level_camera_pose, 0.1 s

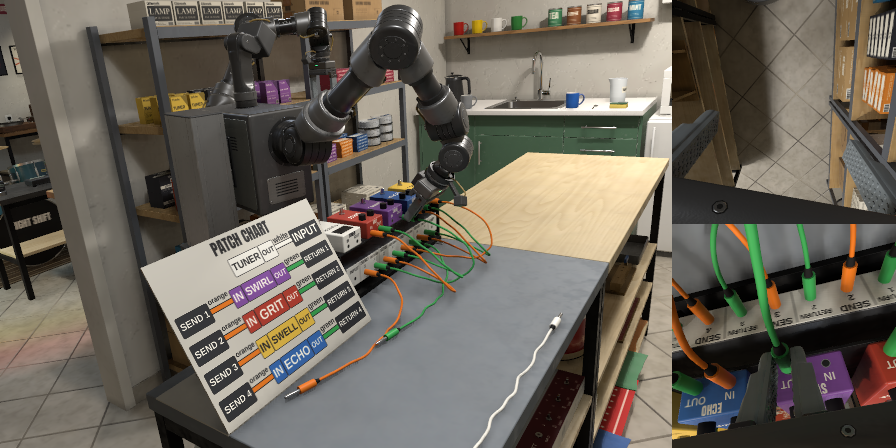R 156 425 1313, -49 79 36, -59 0 -81, 13. L -59 170 2070, 0 100 0, -61 0 80, 110. Base. Camera 576, -3 31 95, 100 9 0
R539606578451579536441500419013 L485543768500600500439500580110 B500500500

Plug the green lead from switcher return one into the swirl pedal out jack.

R535606581450578537441500419000
